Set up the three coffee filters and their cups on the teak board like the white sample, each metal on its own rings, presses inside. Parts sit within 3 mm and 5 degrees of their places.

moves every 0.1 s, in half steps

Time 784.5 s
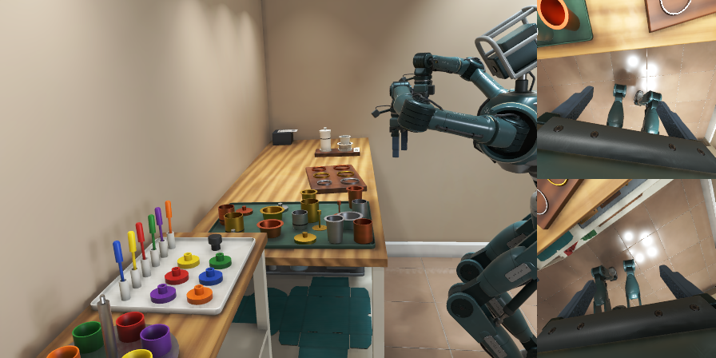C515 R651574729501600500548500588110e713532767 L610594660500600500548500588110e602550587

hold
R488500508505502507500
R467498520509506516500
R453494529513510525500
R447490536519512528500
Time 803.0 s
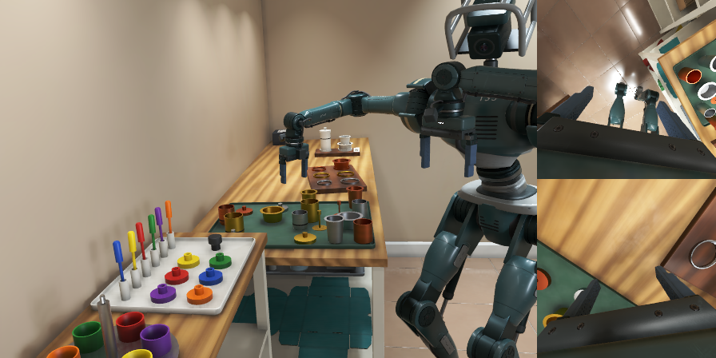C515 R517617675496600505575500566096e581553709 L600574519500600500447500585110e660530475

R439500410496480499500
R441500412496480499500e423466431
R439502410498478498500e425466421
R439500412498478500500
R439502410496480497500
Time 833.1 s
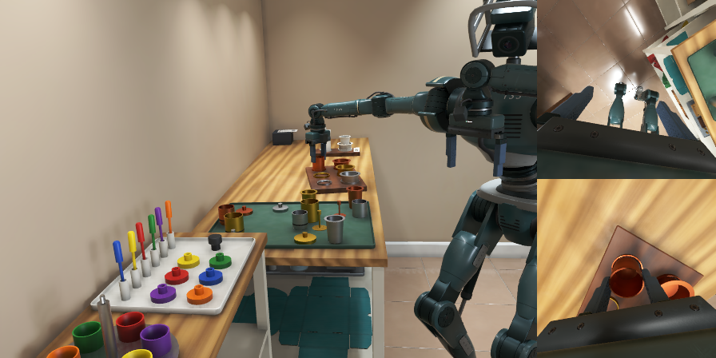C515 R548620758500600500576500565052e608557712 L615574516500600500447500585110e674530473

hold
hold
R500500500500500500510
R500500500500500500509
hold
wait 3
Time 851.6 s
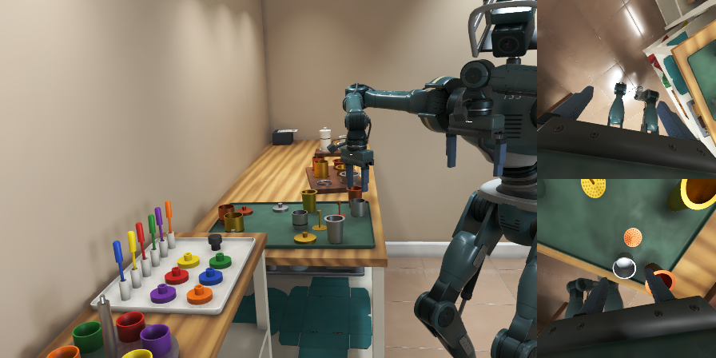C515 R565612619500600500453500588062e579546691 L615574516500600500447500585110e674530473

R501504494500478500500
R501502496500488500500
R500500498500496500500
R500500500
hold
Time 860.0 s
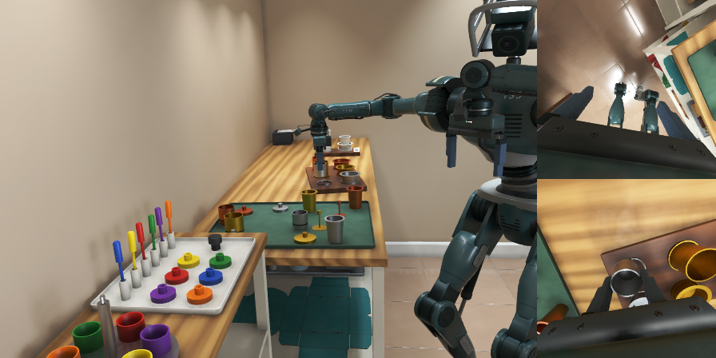C515 R544613698500600499507501600047e616560715 L615574516500600500447500585110e674530473

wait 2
R507502506
R516508512502502502500
R521520515
R520528512
R511530508e512508502
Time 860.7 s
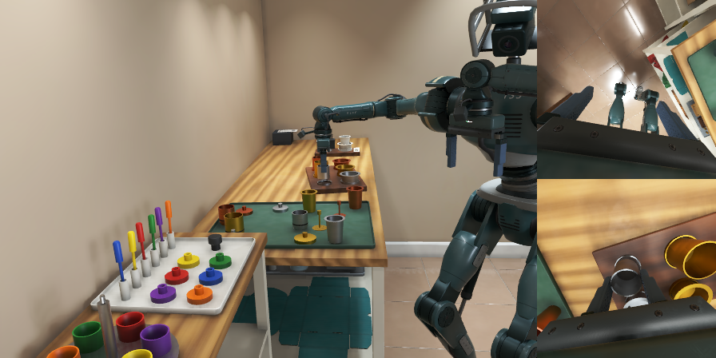C515 R548617700499600500508500600047e621561716 L615574516500600500447500585110e674530473

R504526503e504506501
R502520500e500504500
R500514500e500500500
R500510500e498500500
Re500504498
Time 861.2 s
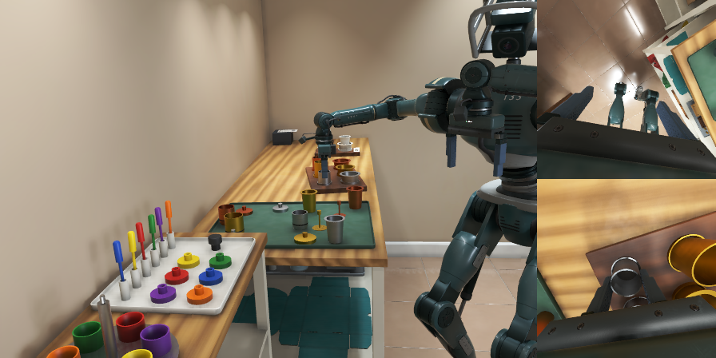C515 R548622701499600500508500600047e622562716 L615574516500600500447500585110e674530473

hold
hold
R500500500500500500510
R500500500500500500509
hold
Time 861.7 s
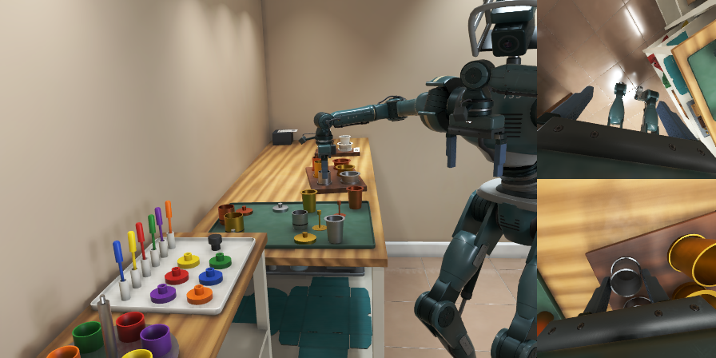C515 R548622701499600500508500600056e622562716 L615575516500600500447500585110e674530473

R500500500
hold
hold
R500474500
R501448494
R509444465
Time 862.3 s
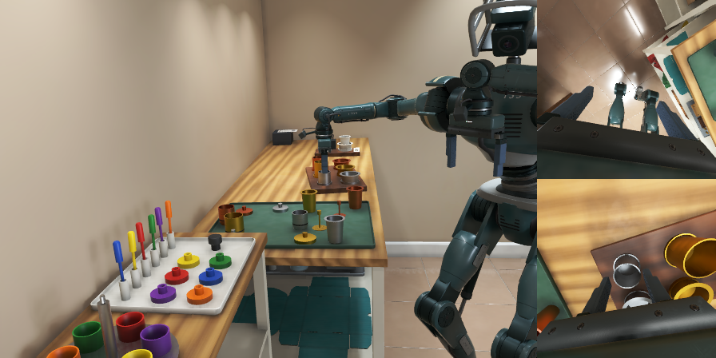C515 R549615699499600500508500600056e622562716 L615574516500600500447500585110e674530473

R518454434e494502499
R524470413e492502498
R526484403500500500518e484498497
R530494398e477492495
R530498398498500498500e469490493
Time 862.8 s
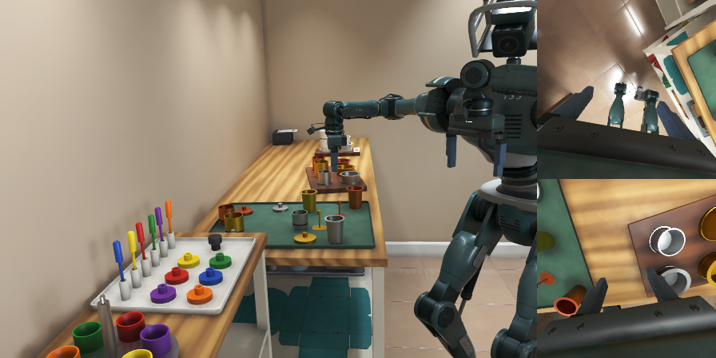C515 R556609675499600501508499600073e619561715 L615574516500600500447500585110e674530473

R528498397e459490489
R528500397
R528500396
R527500399
R525500409
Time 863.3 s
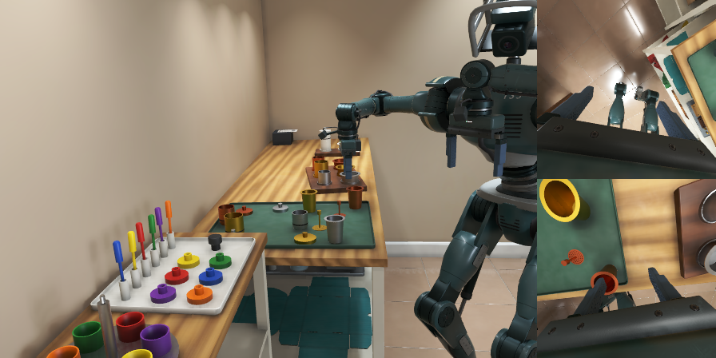C515 R563609650500600501508499600074e605556711 L615574516500600500447500585110e674530473

R520502424
R516500444
R509500465
R504500482498498500500
hold
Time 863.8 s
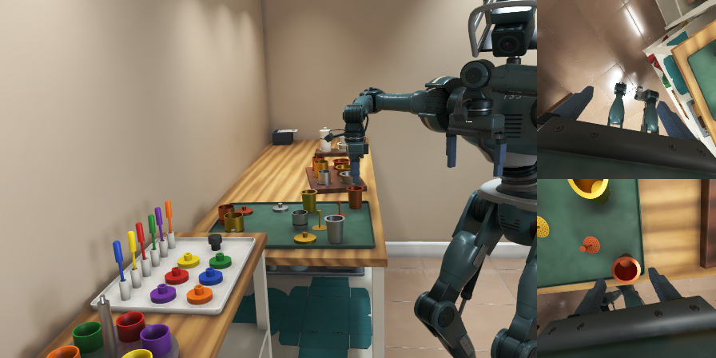C515 R566609636500600500507500600074e595552705 L615574516500600500447500585110e674530473

hold
hold
R500512500
R500524500
R500536500
R500542500
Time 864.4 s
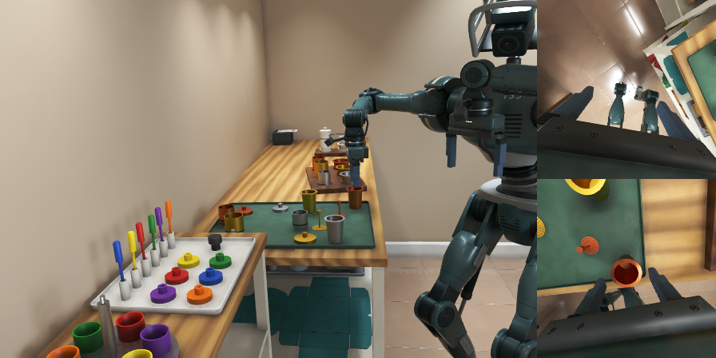C515 R566614636500600500507500600074e595552705 L615574516500600500447500585110e674530473

R500538500
R500526500500502500500
R500512500
hold
R500500500
R500500500500500500482
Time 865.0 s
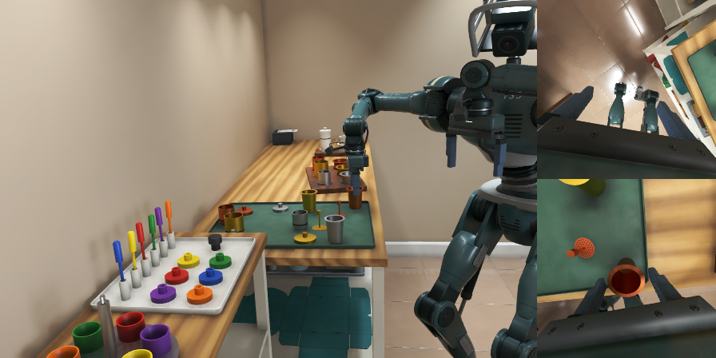C515 R566620636500600500508500600074e594552705 L615574516500600500447500585110e674530473

hold
hold
hold
hold
hold
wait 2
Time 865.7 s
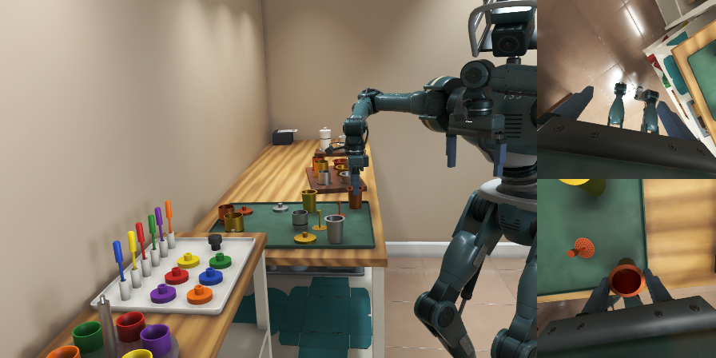C515 R566620636500600500508500600057e594552705 L615574516500600500447500585110e674530473

R500486500500500500493
R500470502
R500454518500502500500
R504444540500504500504
R506446569500510500500e570532535
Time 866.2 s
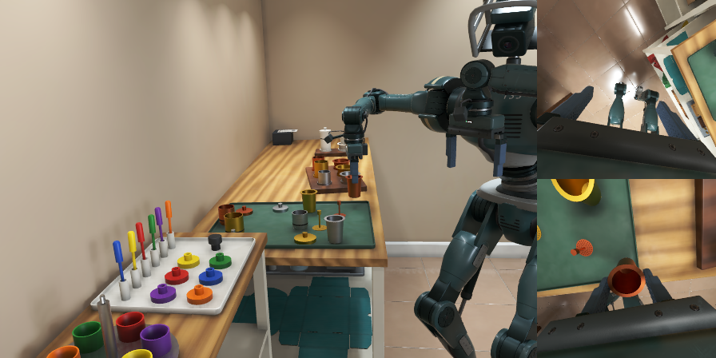C515 R567609642500600500510500599057e599553708 L615574516500600500447500585110e674530473

R505454591500514500500
R505468601500516500500
R506478608502518500500
R508484610502518498500e588512520
R507486612500518498500e581486515
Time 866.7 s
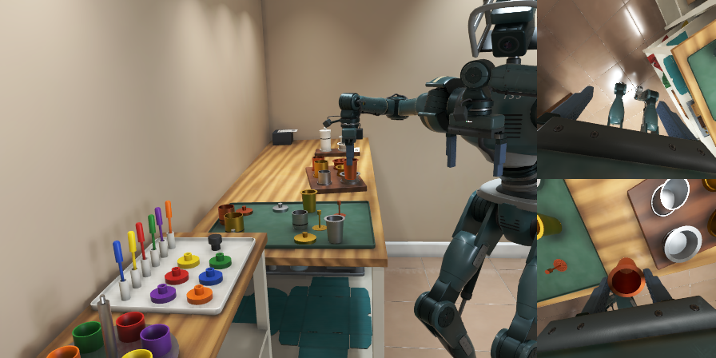C515 R568602670500600499526501597057e623562716 L615574516500600500447500585110e674530473

R505486611500518500500e577470512
R506486609502518500500e568464508
R506486608502518500500e558466504
R506488609502520500500e547486500
R505488611502520500500
